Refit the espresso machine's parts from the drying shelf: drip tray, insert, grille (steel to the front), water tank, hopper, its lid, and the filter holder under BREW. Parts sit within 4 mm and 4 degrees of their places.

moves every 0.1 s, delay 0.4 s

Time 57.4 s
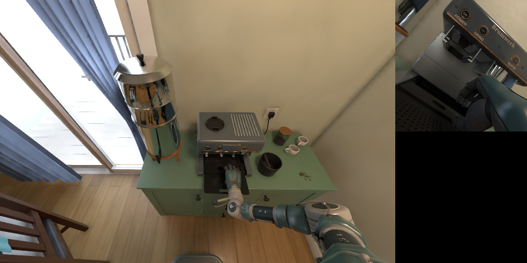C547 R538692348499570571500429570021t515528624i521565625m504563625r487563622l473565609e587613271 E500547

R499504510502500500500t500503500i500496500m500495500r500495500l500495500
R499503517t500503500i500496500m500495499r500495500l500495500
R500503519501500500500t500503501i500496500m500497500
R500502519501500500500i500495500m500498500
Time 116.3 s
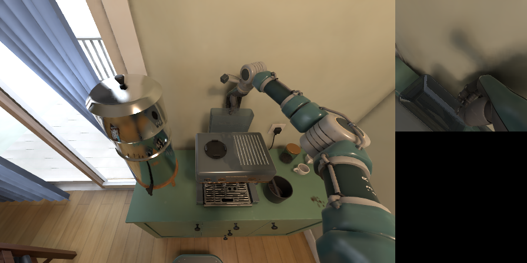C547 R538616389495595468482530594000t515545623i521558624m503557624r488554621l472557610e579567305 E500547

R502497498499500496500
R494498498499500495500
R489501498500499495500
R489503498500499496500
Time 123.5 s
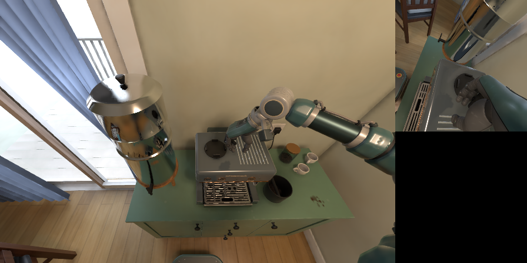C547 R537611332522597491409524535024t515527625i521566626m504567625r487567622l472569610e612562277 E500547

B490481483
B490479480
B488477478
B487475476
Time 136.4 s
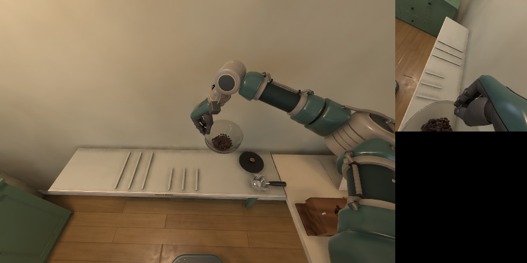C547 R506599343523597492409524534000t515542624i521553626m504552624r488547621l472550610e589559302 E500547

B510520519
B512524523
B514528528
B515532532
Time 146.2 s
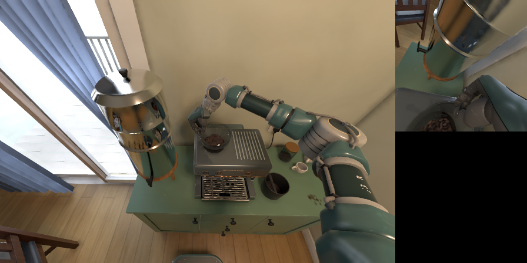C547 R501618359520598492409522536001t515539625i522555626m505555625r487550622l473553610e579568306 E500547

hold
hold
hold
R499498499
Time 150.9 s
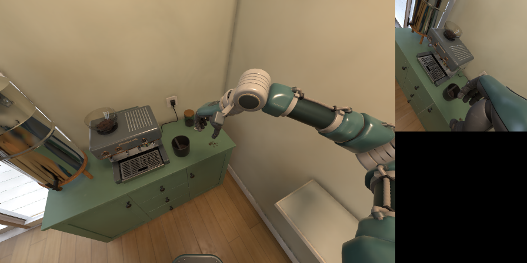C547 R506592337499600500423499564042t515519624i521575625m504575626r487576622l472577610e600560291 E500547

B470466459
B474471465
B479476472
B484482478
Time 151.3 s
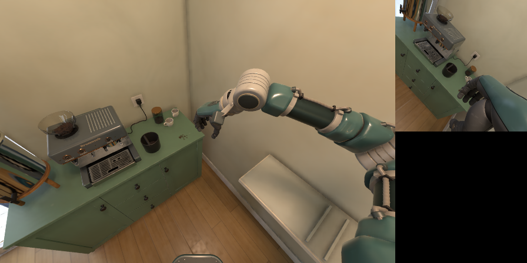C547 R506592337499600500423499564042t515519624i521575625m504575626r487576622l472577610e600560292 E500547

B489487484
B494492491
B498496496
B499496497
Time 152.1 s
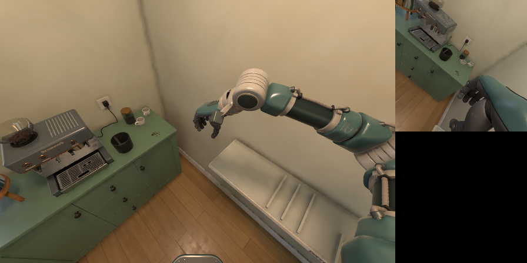C547 R506592337499600500423499564042t515519624i521575625m504575626r487576622l472577610e600560292 E500547

B492472476
B491468472
B490465469
B489461466
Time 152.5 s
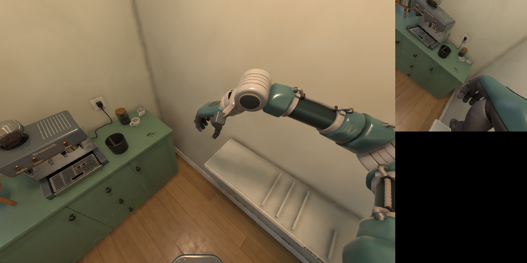C547 R507592337500600500423500564042t515519624i521575625m504575626r487576622l472577610e602560291 E500547

B488458463
B487455461
B486453459
B485451457
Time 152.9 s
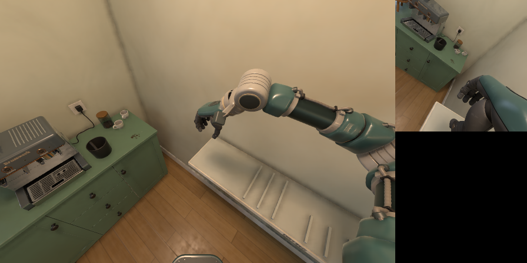C547 R507592337500600500423500564042t515519624i521575625m504575626r487576622l472577610e601560291 E500547

B485450455
B485448454
B484447453
B484447453
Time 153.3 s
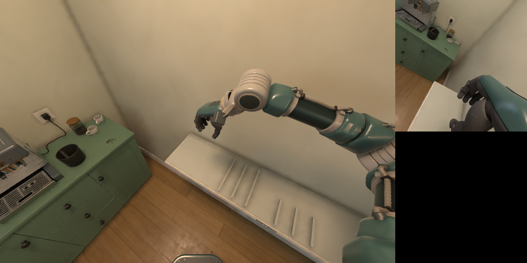C547 R507592337499600500423500564042t515519624i521575625m504575626r487576622l472577610e601560291 E500547

B484447453
B484447453
B484448454
B485450455
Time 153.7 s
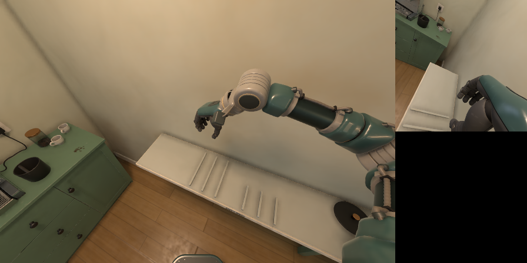C547 R507592337500600500423500564042t515519624i521575625m504575626r487576622l472577610e601560291 E500547

B486451457
B487453459
B487456461
B488459464
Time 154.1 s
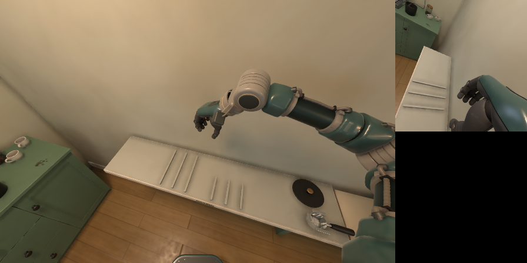C547 R506592337499600500423500564042t515519624i521575625m504575626r487576622l472577610e601560291 E500547

B489462467
B490466470
B492470473
B493474477
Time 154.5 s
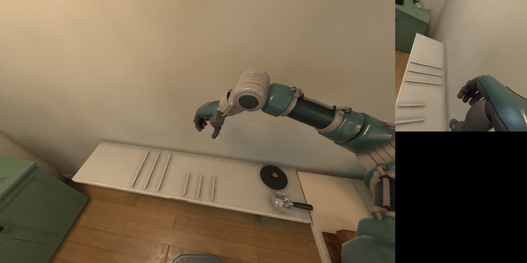C547 R506592337499600500423500564042t515519624i521575625m504575626r487576622l472577610e600560291 E500547

B494478481
B495482485
B497487489
B498492493
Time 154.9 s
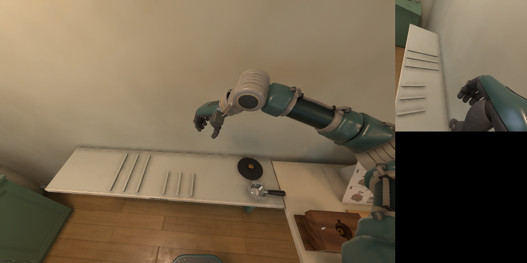C547 R506592337499600500423499564042t515519624i521575625m504575626r487576622l472577610e600560292 E500547

hold
hold
hold
hold
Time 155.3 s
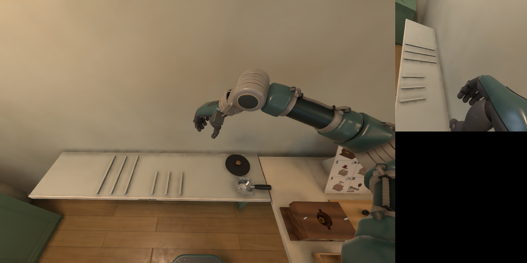C547 R506592337499600500423499564042t515519624i521575625m504575626r487576622l472577610e600560292 E500547

hold
hold
hold
hold
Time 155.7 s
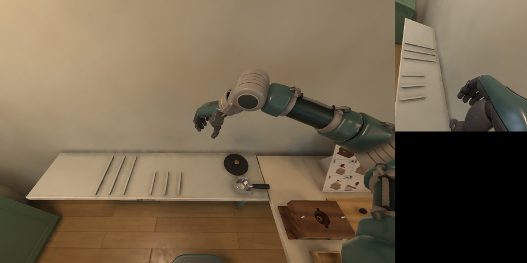C547 R506592337500600500423500564042t515519624i521575625m504575626r487576622l472577610e601560292 E500547

hold
R510517503
R521535508
R527543510
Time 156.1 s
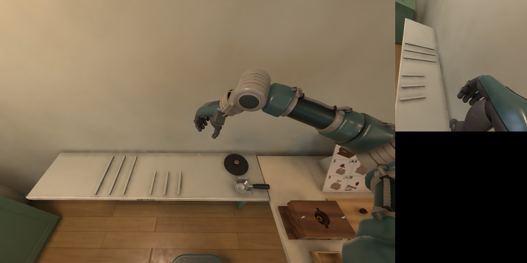C547 R506592337499600500423499564042t515519624i521575625m504575626r487576622l472577610e601560291 E500547

R527542511
R525542511
R524542510
R525542510
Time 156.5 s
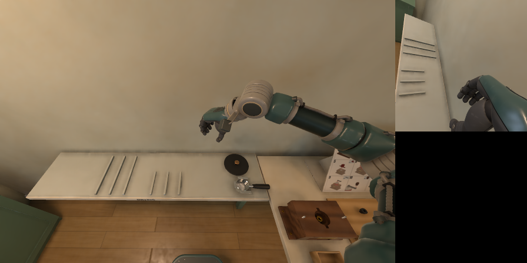C547 R513602339500600500423500564042t515519624i521575625m504575626r487576622l472577610e604564288 E500547

R526542511e506508488
R526542511
R526542511
R526542510
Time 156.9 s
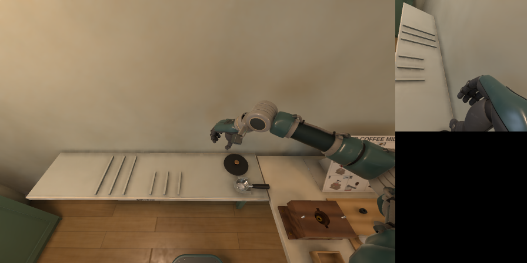C547 R524620345500600500423500564042t515519624i521575625m504575626r487576622l472577610e608570280 E500547

R525541510
R525541511
R525541511
R525541511
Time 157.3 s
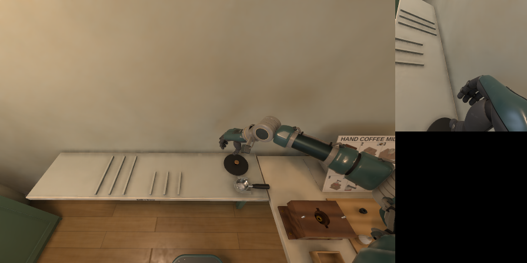C547 R535639350500600500423500564042t515519624i521575625m504575626r487576622l472577610e610574276 E500547

R523539510
R515524505
hold
R499499499501501499500
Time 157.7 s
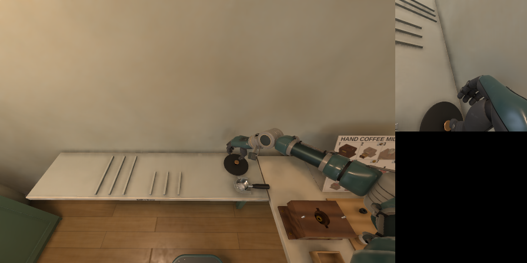C547 R547657355500600500423500564042t515519624i521575625m504575626r487576622l472577610e608581275 E500547

hold
R499499499
Re500497502
hold
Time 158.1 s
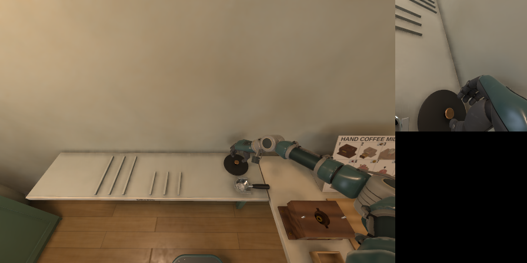C547 R552666357500600500423500564042t515519624i521575625m504575626r487576622l472577610e606585275 E500547

R499506499
R500519499
R500526499
R499523499
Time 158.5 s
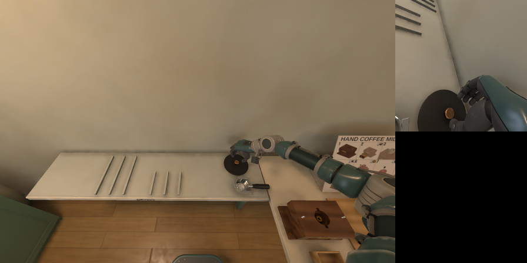C547 R552666357501600500424500565042t515519624i521575625m504575626r487576622l472577610e606585276 E500547

R499519499500500500500
R499516499
R499512499
R498505498500500500500
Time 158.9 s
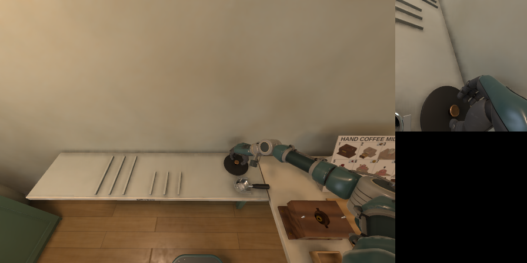C547 R553674357501600500424500565042t515519624i521575625m504575626r487576622l472577610e604588276 E500547

hold
hold
R500499499
Rt500505500i500495500m500494500r500495500l500497500
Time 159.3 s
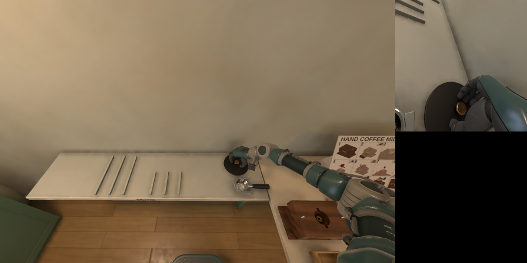C547 R553680357500600500424500565042t515519624i521575625m504575626r487576622l472577610e601592277 E500547

hold
Rt500505500i500495500m500494500r500495500l500497500
Rt500504500i500495500m500494500r500495500l500497500
Rt500503500i500495500m500494500r500495500l500496500
Rt500503500i500495500m500494500r500495500
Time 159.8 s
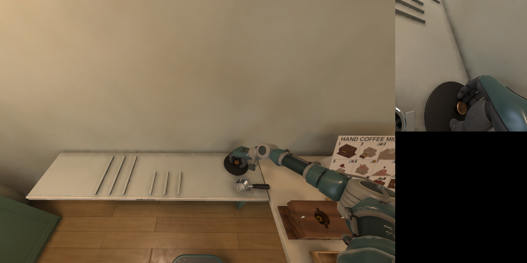C547 R553680357500600500424500565040t515519624i521574625m504574626r487575622l472577610e601592277 E500547

Rt500504500i500495500m500494499r500495500l500496500
Rt500504500i500495500m500494499r500495500l500495500
Rt500504500i500494500m500494500r500495500l500495499
Rt500499500i500494500m500500499r500495500l500494499
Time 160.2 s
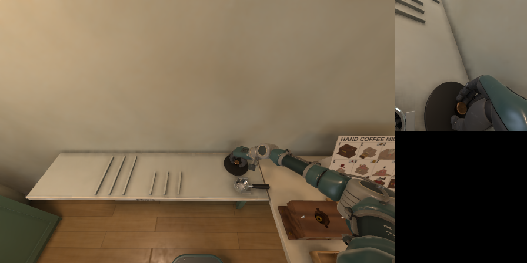C547 R553680357500600500424500565027t515525624i521567625m504566626r487568622l473572610e601592277 E500547

Ri500494500r500495500l500494500
Rm500501499r500495500
Rt500510498i500497498m500496499r500494500l500492500
Rt501516496i500496497m500494499r500496500
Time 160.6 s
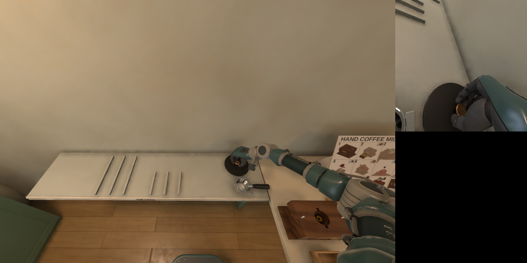C547 R553680357500600500424500565019t515527625i521561626m504561626r487562622l473567609e601592277 E500547

Rt501511498i500498499m500496500
Rt501510498i500496499m500495499
Rt501511497i499494498
Rm501494497
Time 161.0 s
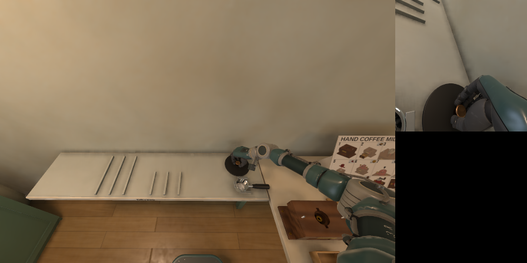C547 R553680357500600500424500565018t515526624i521557626m504561625r487555622l472560609e601592277 E500547

Rt500512497i499493498m501493497r500499500l500499500
hold
R498499499i500494498
R497499500
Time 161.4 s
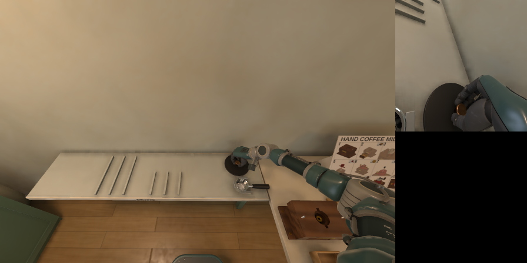C547 R553680357500600500424500565015t516529624i521558625m504561626r487553622l473555609e601592277 E500547

hold
R498499500
hold
hold
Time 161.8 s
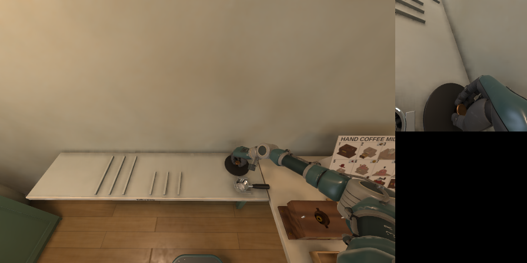C547 R553680357500600500424500565015t515529624i521557625m504560626r487552622l473554609e601592277 E500547

R499493499
R499486499
R499477499
R498471498e510484499
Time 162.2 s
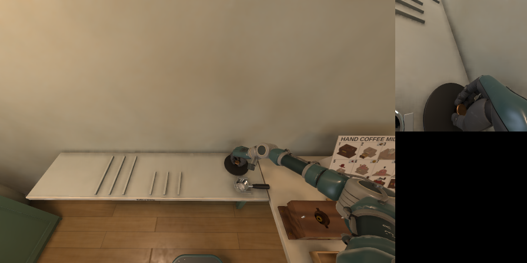C547 R552680357500600500424500565015t515529624i521557625m504560626r487552622l473554609e601593277 E500547

R496465497e511481499
R492461495e511481497
R487456491t501514496m500492497e511481496
R482453488t501516496i499493498m500491497e511480495
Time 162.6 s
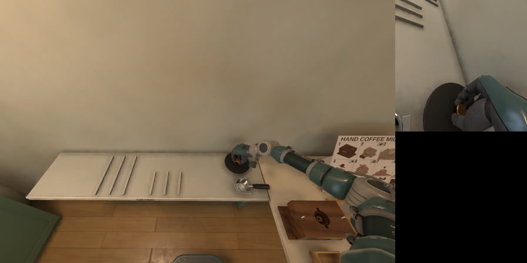C547 R552673357500600500424500565015t515529624i521557625m504560626r487552622l473554609e603590277 E500547

R479452487t501518495
R478453487m501491496
R478453487i499492497
R478453486t501516495m501490495
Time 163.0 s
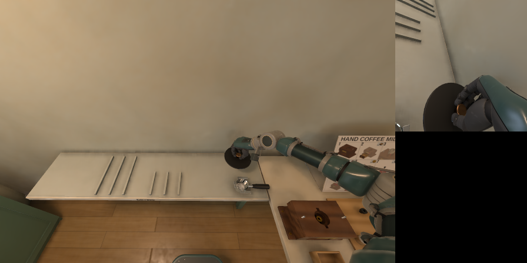C547 R548656355500600500424500565014t515529624i521557625m504560626r487552622l473554609e608581275 E500547

R478452486
R478452487
R478452487499499500500e500484506
R478453487e499482508
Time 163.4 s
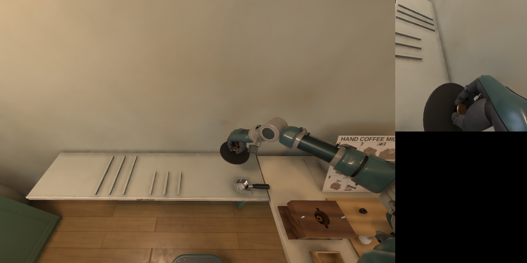C547 R540636350500600500424500565014t516530624i521557625m504560626r487552622l473554609e611574274 E500547

R478453487
R478453486
R478452486
R480456488
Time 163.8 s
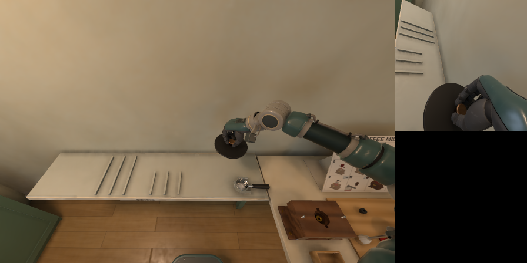C547 R531615345500600500423500564014t516530624i521557625m504560626r487552622l473554609e612568275 E500547

R487472492
hold
hold
R499500499t499516495
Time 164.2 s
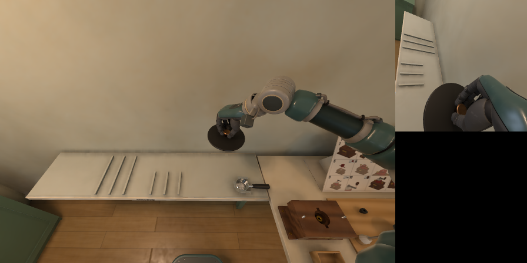C547 R522595340500600500423500564014t516530624i521557625m504560626r487552622l473554609e610561280 E500547

hold
B501504504
B503511510
B505520518
